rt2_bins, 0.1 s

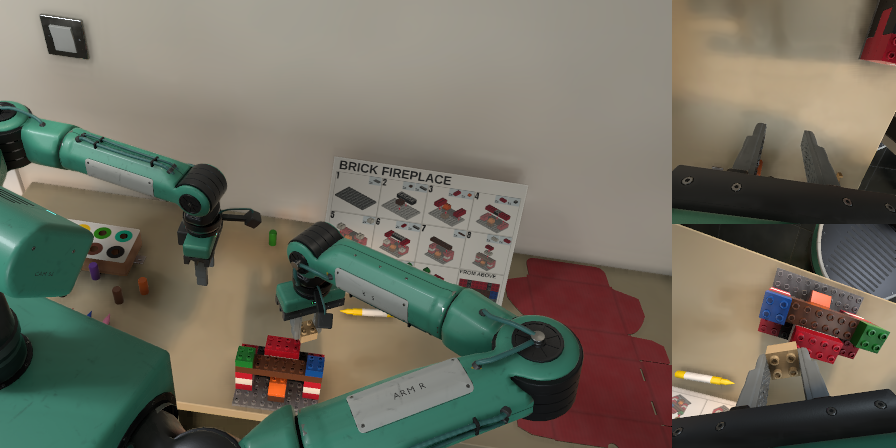R 454 -216 145, 1 0 -100, -71 71 -1, 30. L 499 22 135, 0 1 -100, -96 -29 0, 39. Base. Camera -157 -418 1012, 70 20 -68, 37 -92 11

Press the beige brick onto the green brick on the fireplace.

0 118 140 127 128 128 114 207 135 136 127 129 129 128 164 128 128 128
